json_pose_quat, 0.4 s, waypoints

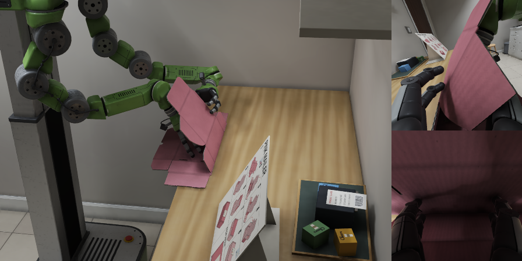R 518 -15 885, 58 0 -81, 0 100 0, 126, tips 17 -75 147, 18 75 147, -18 73 147, -18 -74 147. L 514 97 970, 1 -99 -12, -96 2 -26, 49, tips 18 33 147, 18 -33 147, -18 -32 147, -18 33 147. Base. Camera 863 -1796 1931, -17 86 -48, 98 18 -3
{"right": {"position": [0.518, -0.015, 0.885], "rotation": [0.307, 0.002, 0.952, 0.002], "gripper": 0.126, "thumb": [0.017, -0.075, 0.147], "index": [0.018, 0.075, 0.147], "middle": [-0.018, 0.073, 0.147], "ring": [-0.018, -0.074, 0.147]}, "left": {"position": [0.514, 0.097, 0.970], "rotation": [0.399, 0.458, -0.591, 0.531], "gripper": 0.049, "thumb": [0.018, 0.033, 0.147], "index": [0.018, -0.033, 0.147], "middle": [-0.018, -0.032, 0.147], "ring": [-0.018, 0.033, 0.147]}, "base": [0.000, 0.000, 0.000]}

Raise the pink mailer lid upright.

{"right": {"position": [0.515, -0.017, 0.875], "rotation": [0.384, -0.002, 0.923, 0.005], "gripper": 0.119, "thumb": [0.020, -0.070, 0.148], "index": [0.018, 0.068, 0.149]}, "left": {"position": [0.494, 0.100, 0.941], "rotation": [0.336, 0.393, -0.660, 0.544], "index": [0.018, -0.033, 0.146], "middle": [-0.018, -0.029, 0.146]}}
